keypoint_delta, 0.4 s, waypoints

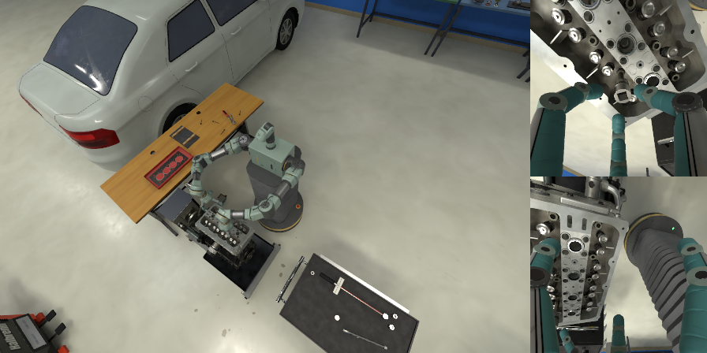R -520 1483 650, 14 99 6, 75 -15 65, 142, tips 0 -81 147, 71 41 147, -71 41 146. L -394 1511 436, -10 98 -14, 68 17 71, 44, tips 0 30 146, 26 -15 146, -26 -15 146. Base. Camera 2515, -7 87 49, 100 9 0

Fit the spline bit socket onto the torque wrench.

R501500499499500501499500501t500500500i499500500m500500500 L501527497503500504497498497t500500500i500500500m499500500 B500500500
